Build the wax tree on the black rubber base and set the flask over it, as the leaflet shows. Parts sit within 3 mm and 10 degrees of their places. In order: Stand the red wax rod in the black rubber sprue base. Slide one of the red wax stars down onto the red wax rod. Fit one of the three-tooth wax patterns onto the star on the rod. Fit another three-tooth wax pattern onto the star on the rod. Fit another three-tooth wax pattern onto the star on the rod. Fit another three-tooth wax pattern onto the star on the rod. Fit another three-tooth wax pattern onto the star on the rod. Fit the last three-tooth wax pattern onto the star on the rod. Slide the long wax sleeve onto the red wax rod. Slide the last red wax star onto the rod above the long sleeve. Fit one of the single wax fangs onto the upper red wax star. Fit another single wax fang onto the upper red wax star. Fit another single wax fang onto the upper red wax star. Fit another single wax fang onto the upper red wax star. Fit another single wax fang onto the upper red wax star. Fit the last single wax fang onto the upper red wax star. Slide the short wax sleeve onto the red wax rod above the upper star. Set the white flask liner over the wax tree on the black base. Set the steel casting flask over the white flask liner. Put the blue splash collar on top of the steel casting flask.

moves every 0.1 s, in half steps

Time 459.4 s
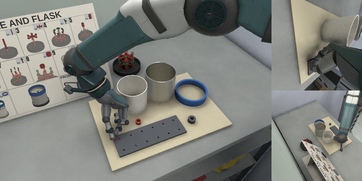C547 R485639337511568428570546555000t521528625i520541616m505540564e527536325

hold
Ri500498498
Ri500498498
hold
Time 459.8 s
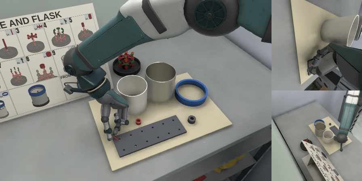C547 R485639337511568428570546555006t521519625i520539613m505540564e527536325

Ri500499499
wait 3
Rt500496500
hold
Rt500496500
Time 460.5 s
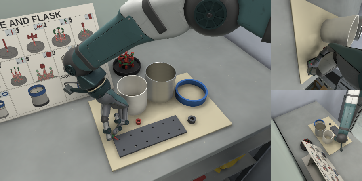C547 R485639337511568428570546555009t521516625i520538612m505540564e527536325

hold
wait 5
R502500501503504500500
R502502501504508498500
R503502503505510497500
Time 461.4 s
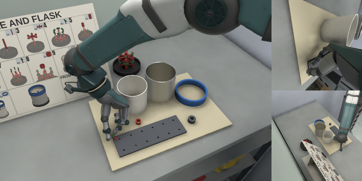C547 R485639337510570429572545554010t520515625i520538612m505540564e527536325

R503502503508512496500
R502502504508512496500
R500502503507512498500
R502502501507510498500
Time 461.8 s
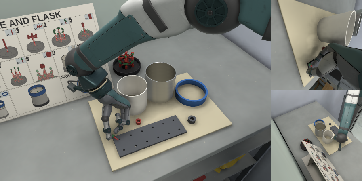C547 R485640338505573432577540549010t521515625i520538612m505540564e527536325

R502502501504506498500
R500504500
R500508500
R500508500
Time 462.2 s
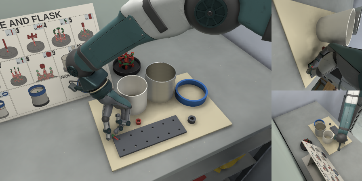C547 R485641338504574433579539548010t521515625i520538612m505540564e527536325

R500506500
R500504500
R500504500
hold
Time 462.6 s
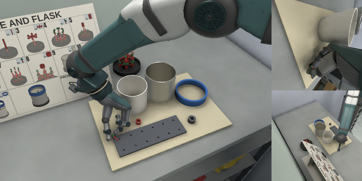C547 R485642338504574433579539548010t521515625i520538612m505540564e527537325

hold
hold
R500502500
R500502500498498499500
R500502500497496497500
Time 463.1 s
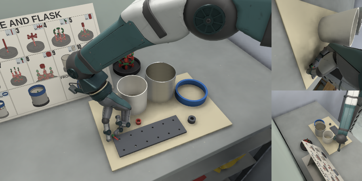C547 R485642338505574432579539548010t521515625i520538612m505540564e527538325

hold
R500502500
hold
hold
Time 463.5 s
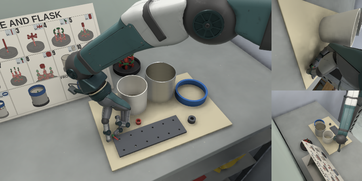C547 R485643338506573432578539549010t521515625i520538612m505540564e527540325

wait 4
Rt499502500
hold
hold
Rt500502500
hold
hold
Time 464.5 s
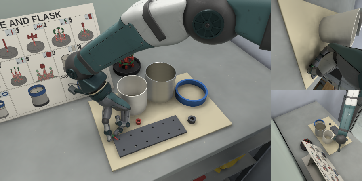C547 R485643338506573432578539548006t520518625i520538612m505540564e527540325

Rt500502500
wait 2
Rt500501500
Rt500501500
hold
Rt500501500
hold
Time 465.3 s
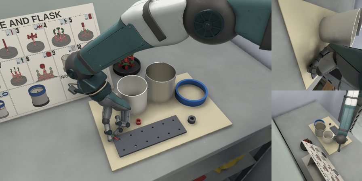C547 R485643338506573432578539548005t520519625i520538612m505540564e527540325

Rt500501500
R500500500500498500500
Rt500501500
hold
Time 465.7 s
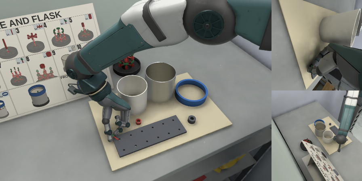C547 R485643338506573432578539549005t520519625i520538612m505540564e527540325

R500498500500500500500t500501500
R500496500t501501500
R500496500
R500496500t500501500
